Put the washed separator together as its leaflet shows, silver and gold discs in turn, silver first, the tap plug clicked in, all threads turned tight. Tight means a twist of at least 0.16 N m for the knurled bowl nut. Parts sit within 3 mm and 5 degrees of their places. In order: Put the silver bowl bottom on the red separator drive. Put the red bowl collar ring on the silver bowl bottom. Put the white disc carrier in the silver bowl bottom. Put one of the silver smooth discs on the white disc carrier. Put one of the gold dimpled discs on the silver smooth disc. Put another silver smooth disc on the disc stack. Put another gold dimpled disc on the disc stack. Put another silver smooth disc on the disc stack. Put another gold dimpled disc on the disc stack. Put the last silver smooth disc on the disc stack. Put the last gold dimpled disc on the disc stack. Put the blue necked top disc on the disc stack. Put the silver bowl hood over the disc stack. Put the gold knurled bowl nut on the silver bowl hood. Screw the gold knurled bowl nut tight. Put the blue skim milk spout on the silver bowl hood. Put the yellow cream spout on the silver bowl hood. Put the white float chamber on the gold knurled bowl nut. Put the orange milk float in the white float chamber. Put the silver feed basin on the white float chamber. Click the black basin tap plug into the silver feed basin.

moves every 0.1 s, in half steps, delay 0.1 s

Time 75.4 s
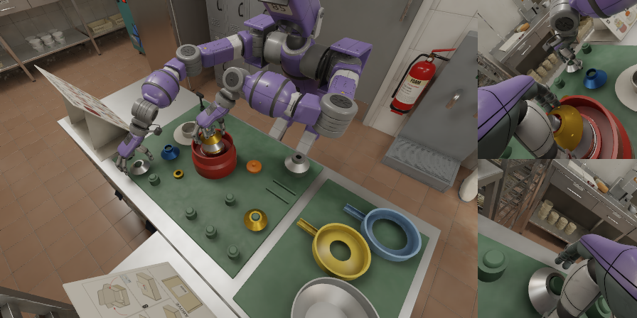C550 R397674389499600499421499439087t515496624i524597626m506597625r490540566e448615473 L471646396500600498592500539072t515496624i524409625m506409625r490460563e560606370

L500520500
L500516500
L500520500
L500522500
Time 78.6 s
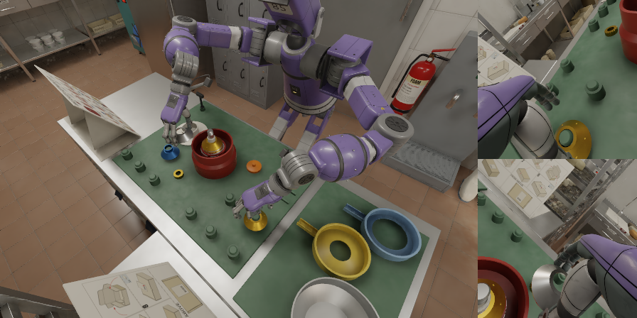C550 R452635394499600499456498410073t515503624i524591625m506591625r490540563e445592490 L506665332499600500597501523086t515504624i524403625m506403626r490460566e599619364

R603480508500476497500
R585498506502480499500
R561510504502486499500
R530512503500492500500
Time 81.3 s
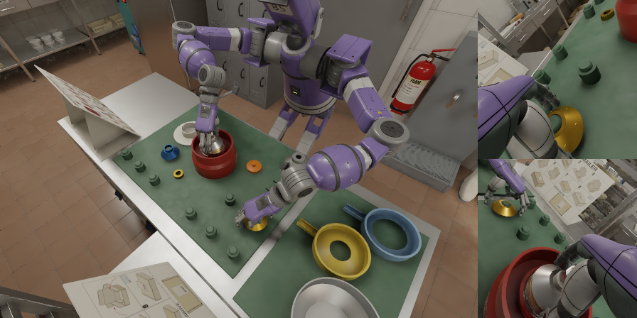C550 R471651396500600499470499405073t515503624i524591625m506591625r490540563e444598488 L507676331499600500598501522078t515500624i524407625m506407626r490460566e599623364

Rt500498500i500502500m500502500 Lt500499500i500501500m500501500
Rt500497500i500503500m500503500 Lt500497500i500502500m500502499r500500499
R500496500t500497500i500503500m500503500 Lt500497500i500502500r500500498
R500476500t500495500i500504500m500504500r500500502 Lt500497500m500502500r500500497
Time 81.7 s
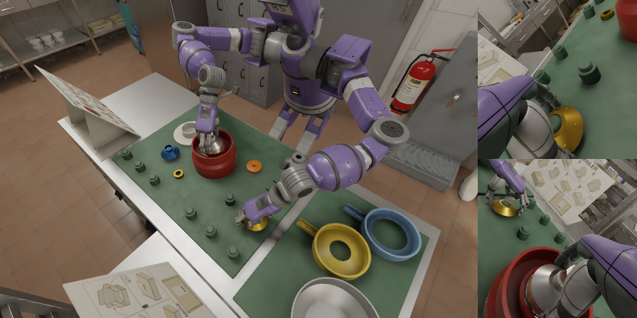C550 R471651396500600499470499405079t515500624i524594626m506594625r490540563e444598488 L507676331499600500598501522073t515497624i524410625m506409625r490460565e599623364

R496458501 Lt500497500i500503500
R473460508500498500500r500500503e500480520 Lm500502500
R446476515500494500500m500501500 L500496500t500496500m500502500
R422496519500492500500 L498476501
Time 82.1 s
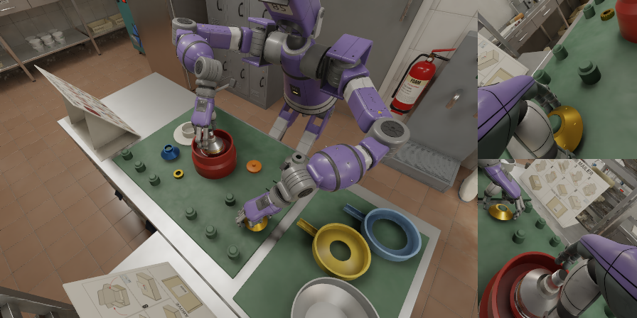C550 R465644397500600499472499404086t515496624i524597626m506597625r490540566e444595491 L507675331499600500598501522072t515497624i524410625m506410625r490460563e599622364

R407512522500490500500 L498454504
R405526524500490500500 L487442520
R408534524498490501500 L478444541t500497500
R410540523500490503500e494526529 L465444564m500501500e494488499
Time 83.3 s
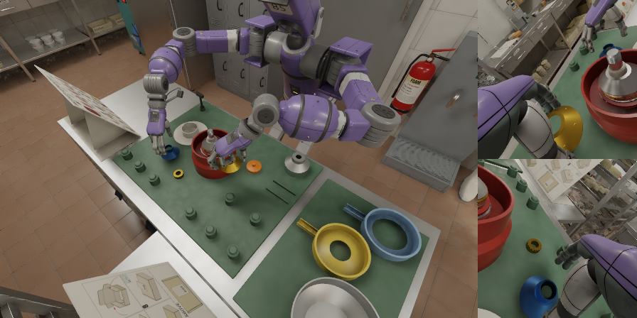C550 R423663407500600499487499401086t515496624i524597626m506597625r490540566e440610504 L485642370499600499598501522073t515497624i523410625m506410625r490460564e582606364

L454448585
L448458591
L450476590r500500501
L460496573
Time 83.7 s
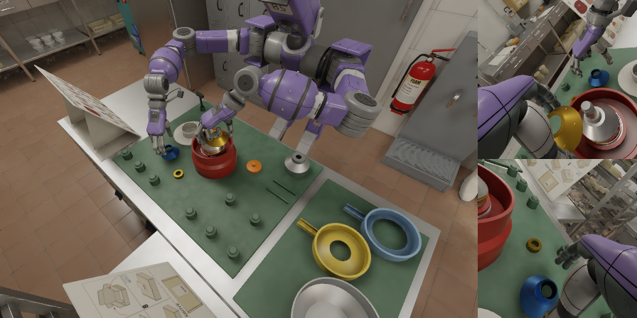C550 R423663407500600499487499401086t515496624i524597626m506597625r490540566e440610504 L474633389499600500598501522073t515497624i523410625m506410625r490460565e568600368

L471510552e464490515
L486512528e483494508
Le492498503
L500500500
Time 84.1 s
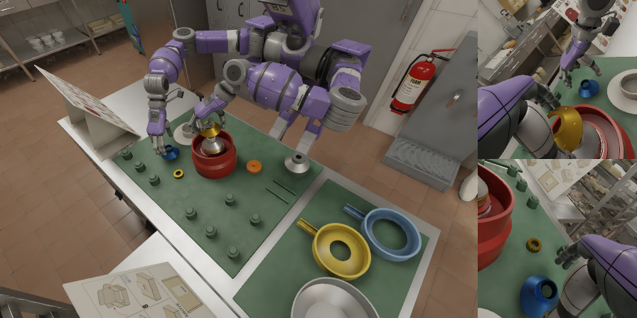C550 R423663407500600499487499401086t515496624i524597626m506597625r490540566e440610504 L471635396499600500598501522073t515497624i523410625m506410625r490460565e563599370

hold
hold
hold
R502514499t500506500i500495500m500495500 L501512502496500501500
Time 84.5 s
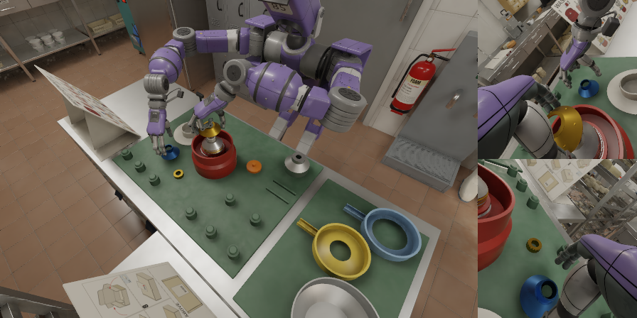C550 R423663407500600499487499401086t515496624i524597626m506597625r490540566e440610504 L470635396499600500598501522073t515497624i523410625m506410625r490460565e563599370

R502526499t500511500i500489500m500489500 L500528503
R503530500500498500500t500512500i500489500m500488500 L500546503496500501500
R500524500t500511500i500489500m500488500 L498554501
R500514500t500502500i500499500m500499500 L500546500
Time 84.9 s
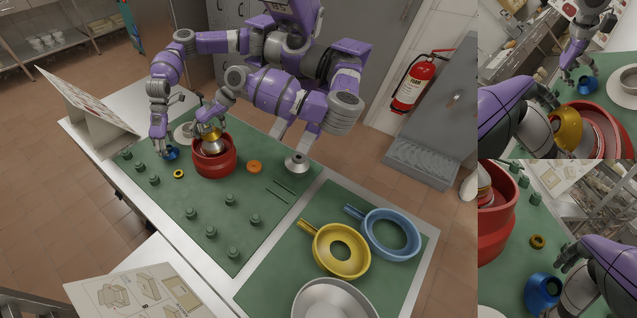C550 R424668407500600499488499401060t515509625i524585626m506584626r490540566e440612504 L470643396498600497598502522073t515497624i523410625m506410625r490460565e563603369

Rt500502500i499499500m500499500r500500498 L500534500
Rt500502500i500496500m500497500r500500501 L500522500
Rt500504500i500496500r500500501 L500518500
Rt500501500i500500499m500499500r500500501 L499516498
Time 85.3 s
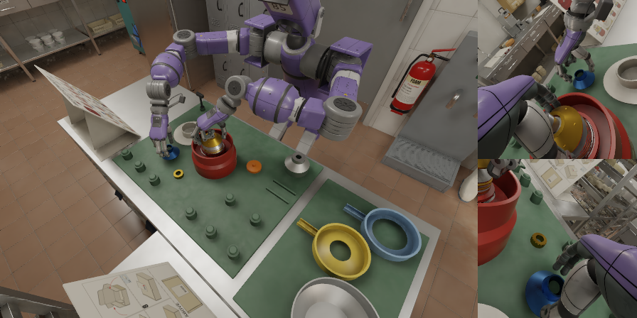C550 R424669407500600499488499401054t515512625i524581626m506581626r490540566e440612503 L470648396498600497598502522073t515497624i523410625m506410625r490460565e563606369

Rt500503500i500499500m500499500r500500499 L500516500
Rt500501500r500500499 L500512500
Rt500502499m500498499
Rt500502500i500498500m500498500r500500499
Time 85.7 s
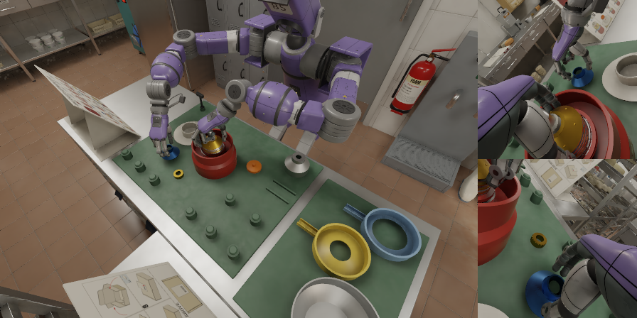C550 R424669407500600499488499401051t515514624i524580626m506580625r490540565e440612503 L470651396498600497598502522073t515497624i523410625m506410625r490460565e563608369

Rt500501500i500499500m500499500r500500501
Rt500502500i500497500m500498500r500500501 Lt500499500i500501500m500501500
Rt500507500i500492500m500493500 Lm500501500
Rt500504500i500495500m500495500 L500502500t500501500i500499500m500499500
Rt500505500r500500499 Lt500501500i500498500m500498500
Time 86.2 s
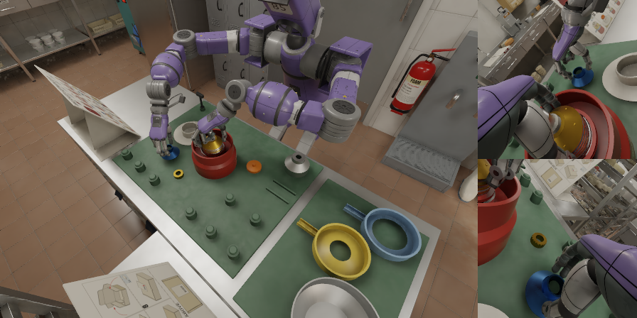C550 R424669407500600499488499401041t515519624i524574626m506575625r490540566e440612503 L470651396498600497598502522073t515498624i523410625m506410625r490460565e563608369

Rt500501500i500497500m500498500r499500500 Lt500502500i500497500m500497500
Rt500504500i500494500m500495500r500500501 Lt500503500i500497500m500497500
Rt500504500m500495500r500500501 L500496500t500506500i500494500m500494500
Rt500504500m500496500 L500474500m500496500e503480500
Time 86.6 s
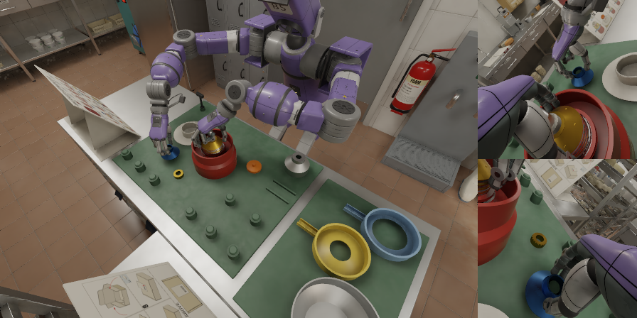C550 R424669407500600499488499401033t515522624i524569626m506570625r490540566e440612503 L470651396498600497598502522079t515501624i523407625m506406625r490460565e563608369

R500496500t500501500m500499500r500500499 L504450499t500502500
R500480500t500505499i499497499m500498499r500500498 L519434498500508500500r500500501
R500462500t500507499i499496499m500497499r500500497 L536430495502514499500
R507450500t500508499i499495499m500496499r500500497 L560432490502522499500
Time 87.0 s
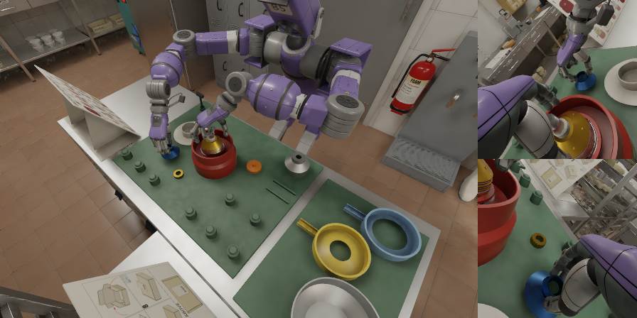C550 R424667407500600499488499401030t515523624i524568625m506568625r490540565e440611504 L473641396498600497598502518086t515504624i523403625m506403625r490460566e566602368

R516446495i500495499r500500497 L578440487502530499500
R533440490r500500497e502468499 L592474486500536500500e594502479
R548436487r500500497e502464499 L599508486502538499500
R556432485r500500497e505462496 L602532483502538499500
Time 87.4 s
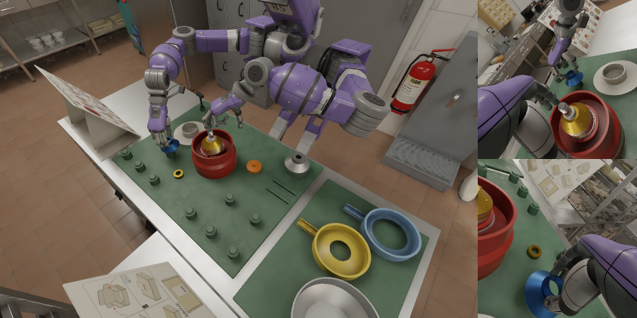C550 R428655406500600498488498401029t515524625i524567625m506568625r490540561e441605504 L489632393498600497600502497086t515504624i523402625m506403625r490460566e585602365

R559434486t501506498i499496499m500497499r500501498 L601538484502540499500
R561432484m500498499 L601540484502540499500
R564436485t501505499r500501499 L601542484502538496500
R565436484t501507499m500497499 L601542484502538496500
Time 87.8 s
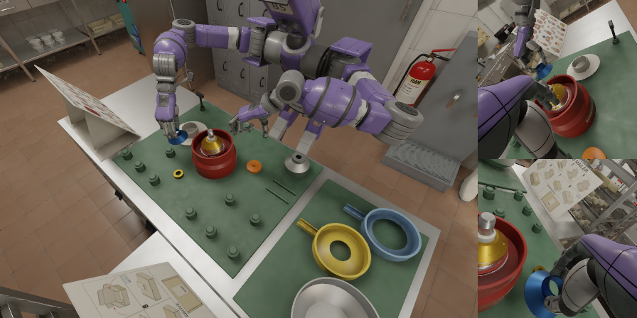C550 R441641403500600499488499401029t515524624i524567625m506568625r490541559e442598501 L510639390497600499595502470086t515504624i523402625m506403625r490460566e606610365

R567438482500500500500r500501499 L601540484500540497500
R570442483e512462476 L601540484502540499500
R571448482e515458474 L601540484502540499500
R576470481 L601540484503538498500
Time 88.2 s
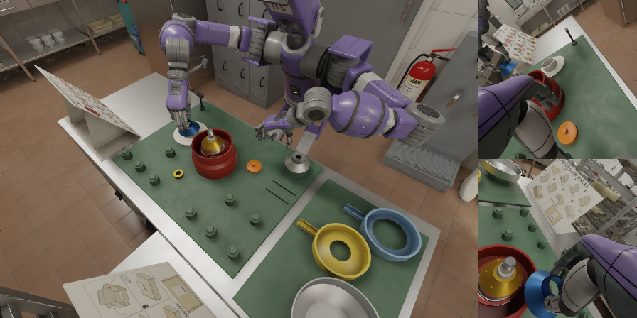C550 R455629399500600498488498401029t515524624i524567625m506568625r490542558e444591496 L530647387498600500583502445086t515504624i523402625m506403625r490460566e624615371

R577492480 L595540484500536497500
R564508485 L570544487500528497500
R542514489 L541542494500516497500
R519510496 L516528498
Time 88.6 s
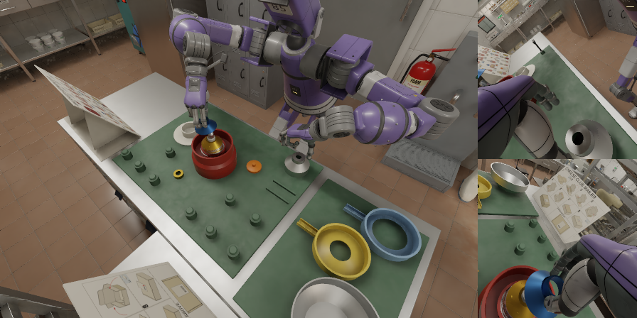C550 R469627396499600499487499401029t515524624i524567625m506568625r490542558e446588491 L547656385498600501569502428086t515504624i523402625m506403625r490460566e634616377

L504512499
R500500500 L500502500
L500500500500500500500
hold
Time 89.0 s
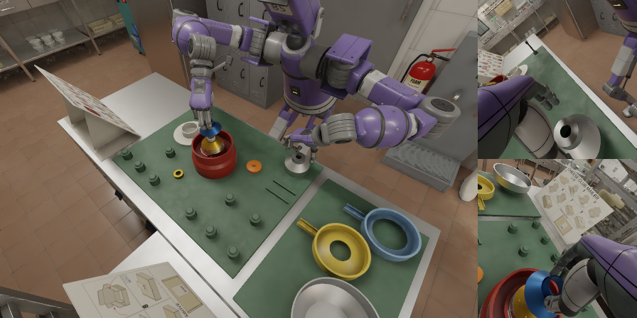C550 R471628396500600499488499401029t515524624i524567625m506568625r490542558e446588490 L549658385499600501568501427086t515504624i523402625m506403625r490460566e635616377

hold
R500502500499500508500 L500516500t500495500i500505500m500503500
R502506499498500514500 L500530500t500489500i500510500m500509500
R504518499498500514500 L500534500t500494501i500508501
R503534500499500508500 L500526500t500493501m500503500r500500499
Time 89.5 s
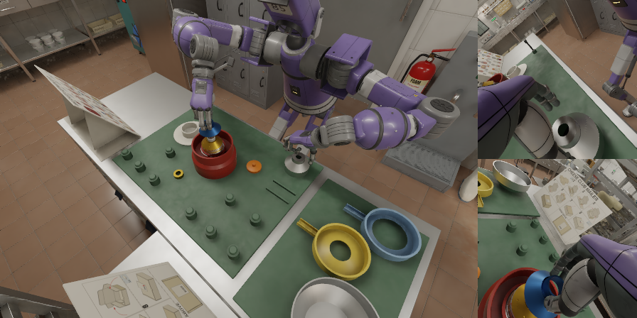C550 R471629395494600498488497401029t515524624i524567625m506568625r490542558e447588490 L549662385499600501568501427073t515497624i523410625m506409625r490460566e635617378

R500550500e496512498 L500514500t500497500i500503500m500502500r500500499
R498556501 Lt500496500i500503500m500505500r500500501
R500544500 Lt500497500i500503500m500505500r500500501
R500530500 Lt500497500i500501500m500502500r500499500
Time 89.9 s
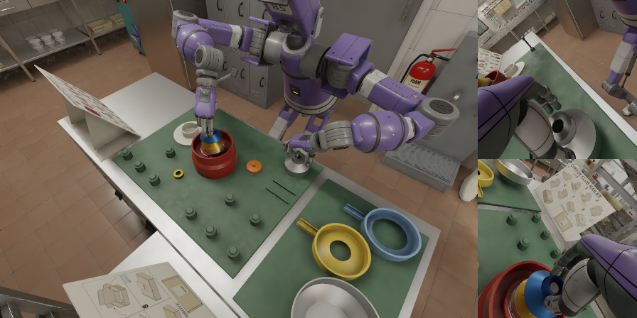C550 R471639396491600497488496401029t515524624i524567625m506568625r490542558e446591489 L549664385499600501568501427063t515492624i523414626m506414625r490460566e635617378

R500520500 Lt500493500i500503500m500502500r500500497
R500518500 Lt501500500i500499500m500501500r500500499
R500510500 Lt500501500i500501500r500501501
R500504500 Lt500503500
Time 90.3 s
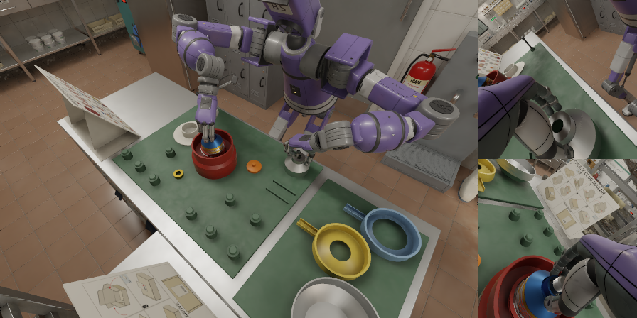C550 R471643395491600497488496401029t515524624i524567625m506568625r490542558e445593489 L549664385499600501568501427058t515489625i523415626m506416625r490460565e635617378

Lr500500501
hold
Rt501506499i500497499m500498499 Lt500498500i500502500m500503500
R500500500t500502500i500499500m500499500 Lt500492500i500508500m500508500
R500502500t500499500i500501500m500501500 Lt500489500i500511500m500511500
Rt500499500i500501500m500502500 Lt500497500i500501500m500501500
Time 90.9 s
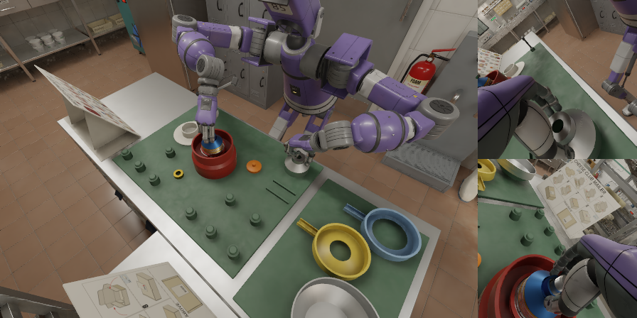C550 R471643395491600497488496401030t515523624i524568626m506568625r490542558e445593489 L549664385499600501568501427050t515486625i523421626m506421625r490460566e635617378

Rt500498500i500502500m500502500 Lt500490498i500504499m500504499r500500498
Rt500498500i500503500m500503500 Lt500501500i500501500m500501500r500499500
R500496500t500494500i500507500m500506500r500500501 Lt500494499i500506499m500505499r500500499
R500476503i500507500m500507500r500499504 Lt501487498i500509499m500508498r500500497
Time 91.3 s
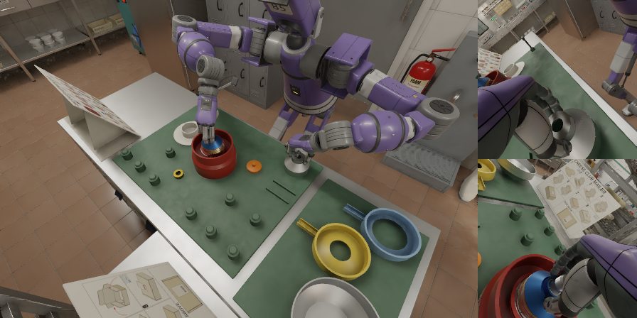C550 R471644395491600497488496401035t515521624i524571626m506571625r490542558e445593489 L549664385499600501568501427042t515482624i523424625m506425625r490459565e635617378

R496454508r500499505 L500496500t502480496i499510499m500509498r500500497
R482444529500498500500r500499505 L494478502r500500497
R467448552500496497500r500499504e495486564 L482458503500496500500t501480496i499510498m500510498r500500497
R452464573r500499503 L455446506500490500500t501483497e469490478
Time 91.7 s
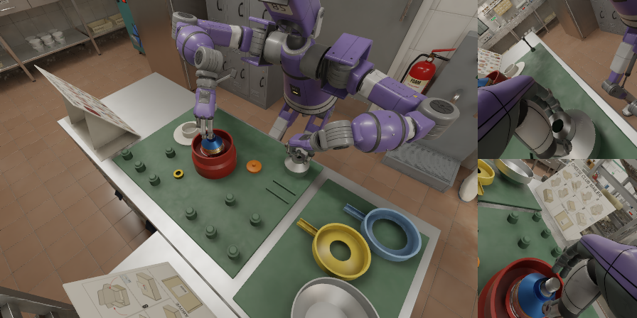C550 R468635399491600497489496401046t515516624i524577626m506577625r490541563e445590496 L548662385499600501568501427039t515480624i524426626m506426625r490460562e634616377

R445482584502496496500 L430442510500484500500t501485497i499509498m500509498r500500497
R442494589502496493500 L414440512500482500500t501487497i499507499m500507498r500499497
R442498589502496493500 L411440514500480500500t501489498i499505499m500505499
R443498588502496496500 L411438514500480500500t501490498i499504499m500504499r500499498
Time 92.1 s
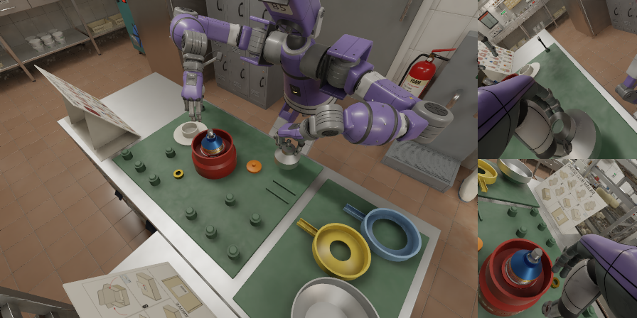C550 R457631416495600497491497400046t515516624i524577626m506577625r490540566e443595516 L534650387499600501576501435039t515481624i524427625m506427625r490459558e620614369

R443496588502494496500 L412438513500480500500t501491499r500499498
R445498586502496496500 L414440512500480500500
R447498582502496496500 L414442512500480500500t500489498i500505499m500505498r500499499e416466485
R456498571502496496500 L411440514500480503500t500488498e416462491
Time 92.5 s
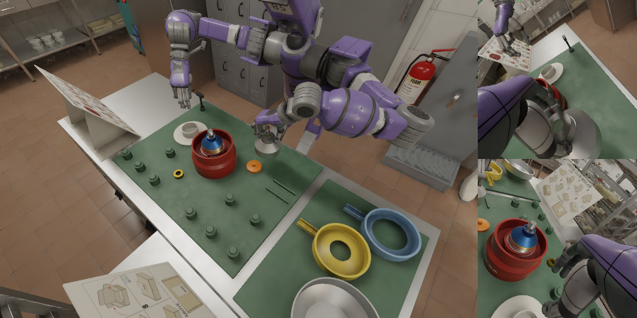C550 R445631434498600498494498400046t515516624i524577626m506577625r490540566e446602533 L515637389500600501584501446040t515481624i523427625m506427625r490458556e602609365

R465496554e516510541 L411440514500480503500t501487498e415458496
R482498529 L414442512500480500500i499506500m500506499e418460504
R494498509502500499500 L414442512500480500500t501487497i499506499e416454511
R500502500 L410448513498480501500t501487498i499507499e415458516
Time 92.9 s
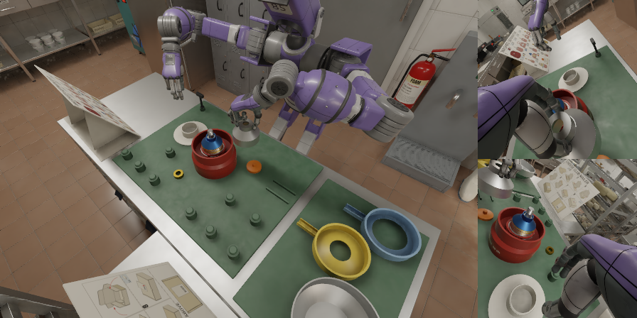C550 R439630444499600498496498400046t515516624i524577626m506577625r490540566e448604539 L497625392500600501591501459039t515480624i524426626m507426625r490457556e584600365

L408454514500480503500t501489498i499506499e417458522
L404476515500478503500t501490498
L408500514498478501500i499505499
L434524509498484501500t501491499m500505499
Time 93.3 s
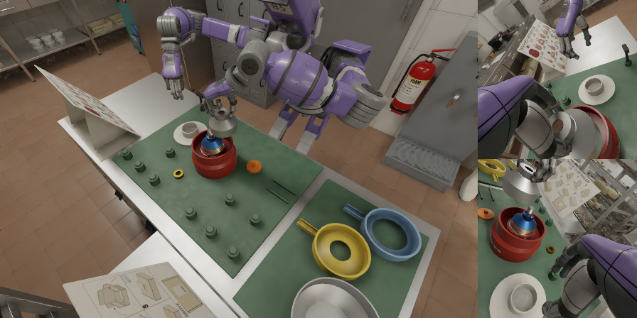C550 R439630444500600499496499400046t515516624i524577626m506577625r490540566e448603538 L477618395499600501596501473039t515481624i524427626m507426625r490457556e566594370

L465536504t501490498
L489528498t501489498
Lt501488498
hold
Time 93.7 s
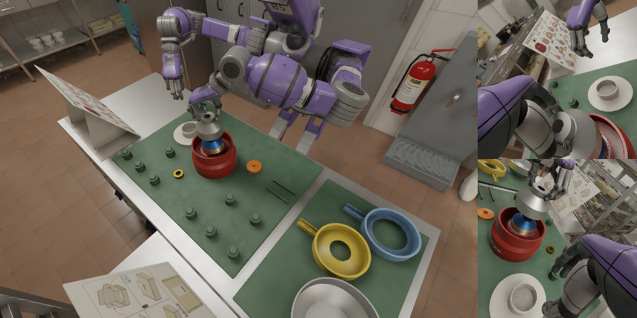C550 R439630443500600499496499400046t515516624i524577626m506577625r490540566e448603538 L471623395499600500598501478039t516481624i524427625m507426626r490457556e563596371

Li499506499m500506498
L500502500
L501518502500500503500
L501536502498500504500
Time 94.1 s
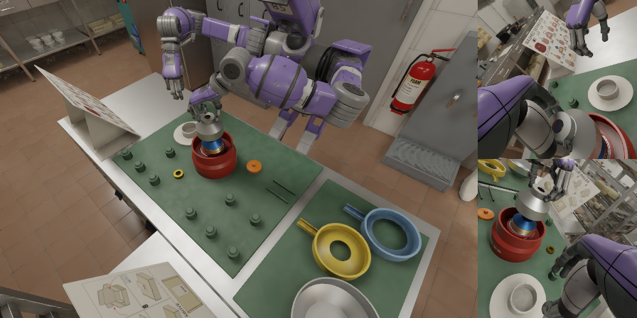C550 R439630444500600499496499400046t515516624i524577626m506577625r490540566e448603538 L470623395499600500598501478039t516481624i524427625m507427625r490457556e564597370

L500552500497500502500
L500554500e505522494
L500544500e506514495
L500528500
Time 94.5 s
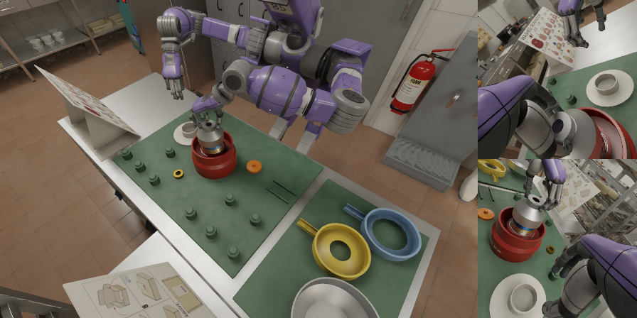C550 R439630444500600499496499400046t515516624i524577626m506577625r490540566e448603538 L471634396497600498598503478039t516481624i524427625m507427625r490457556e565601369

L500520500
L500522500
L500528500
L500528500
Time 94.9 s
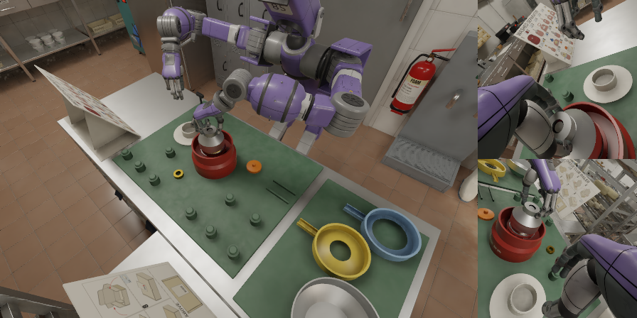C550 R439630444500600499496499400046t515516624i524577626m506577625r490540566e448603538 L470639395497600498598503478039t516481624i524427625m507427625r490457556e565604368

L500520500
hold
hold
hold
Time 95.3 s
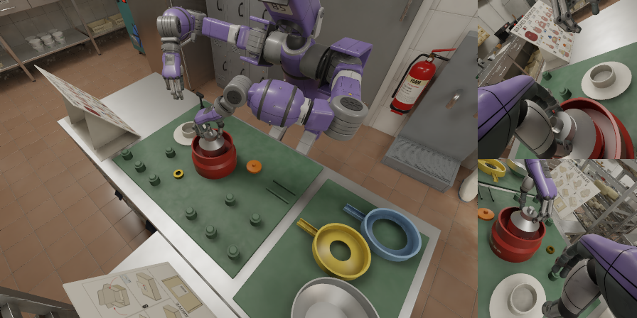C550 R439630444500600499496499400046t515516624i524577626m506577625r490540566e448603538 L470642395497600498598503478039t516481624i524427625m507427625r490457556e566605368

R500510483500498500500t500498500i500502500m500502500 L500500500t500494499i500503499m500503499
R498522464500496500500 L500502500t500501500i500501500m500501500
R496532445500494500500 Li500499500m500499500
R495538436500492500500 Lt500501500i500498500m500498500
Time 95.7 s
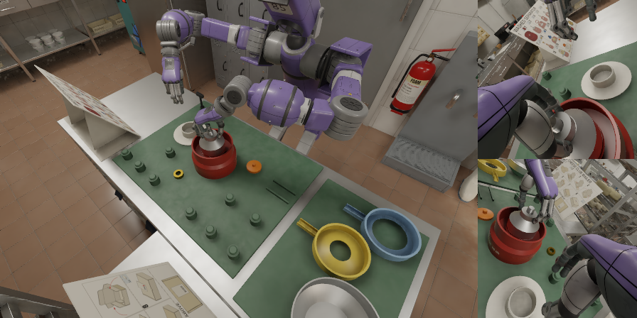C550 R439634437500600499498499400049t515514624i524579626m506579625r490540566e446603533 L470642396497600498598503478042t516483624i524426625m507426625r490457556e566605368

R496540431500492500500 Lt500501500i500497500m500497500
R496542431500492500500 L500496500t500502500i500497500m500497500
R496542428498490501500e485498434 L502476499504498499500t500508500i500492500m500492500r500501504
R494542429498492501500e488500434 L502458493510494500500t500508500i500491500m500491500r500502506
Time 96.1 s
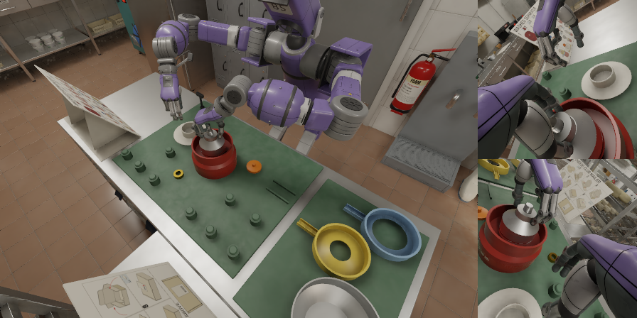C550 R438642423500600499505499400050t515514624i524579626m506579625r490540566e442602520 L471641395497600499598503479049t516486624i524421625m507421625r490458556e566604368

R496542428498492501500e490502430 L508462484523486498500r500503507
R496542431500492500500 L514484475536476495500t499503500r500501505
R494542429500492500500 L517498470546472495500r500500504
R495542426500492500500 L517502470549470496500
